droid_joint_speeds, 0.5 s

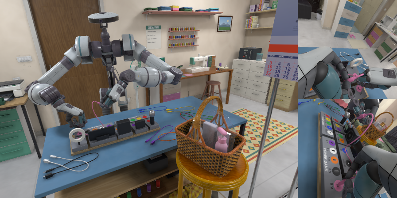R joints 54 48 -41 103 78 -64 -40, 678 -189 79, 12 3 -99, 31 95 7, 0, tips 24 46 133, 27 67 136, 9 54 84. L joints 67 44 -62 120 47 -52 99, 637 -46 197, -8 -79 -60, -97 -7 22, 0, tips 24 -45 133, 27 -69 136, 9 -56 79. Torso joints 519. Base. Camera 1613 89 576, -92 16 -35, 18 98 -4

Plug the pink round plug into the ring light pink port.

[0.00, 0.00, 0.00, 0.00, 0.00, 0.00, 0.00, 1.00, 0.000, 0.006, -0.004, 0.001, -0.004, -0.002, 0.000, 0.002, -0.007, 0.00, 0.00, 0.00, 0.00, 0.00, 0.00, 0.00, 0.99, 0.001, 0.002, 0.001, 0.001, 0.000, -0.002, 0.000, 0.000, 0.000, 0.000, 0.000, 0.000, 0.000]
